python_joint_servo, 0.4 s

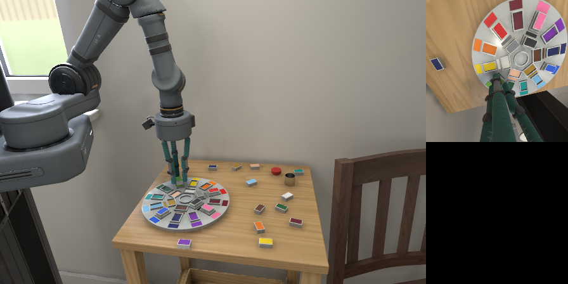R joints -57 79 32 137 -4 13 -28, 387 32 43, -1 0 -100, 6 -100 0, 23. Torso joints 760. Base. Camera 307 -753 500, 22 89 -41, 97 -26 -4
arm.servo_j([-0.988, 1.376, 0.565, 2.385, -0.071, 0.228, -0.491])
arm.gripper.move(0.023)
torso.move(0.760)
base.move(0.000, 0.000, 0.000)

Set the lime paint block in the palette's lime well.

arm.servo_j([-0.989, 1.378, 0.577, 2.383, -0.064, 0.214, -0.492])
arm.gripper.move(0.020)
